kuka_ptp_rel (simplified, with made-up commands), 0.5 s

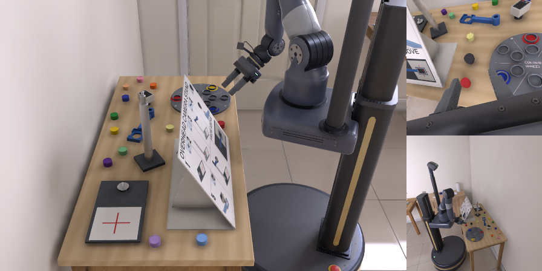R joints 42 45 137 97 50 -1, 332 -16 132, 56 52 -65, 67 -74 -1, 52. Torso joints 518. Base. Camera -48 1255 898, 28 -75 -60, -94 -35 0

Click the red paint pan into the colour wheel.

PTP_REL {A1 -27.58, A2 3.64, A3 -1.11, A4 24.29, A5 -13.98, A6 -4.58}
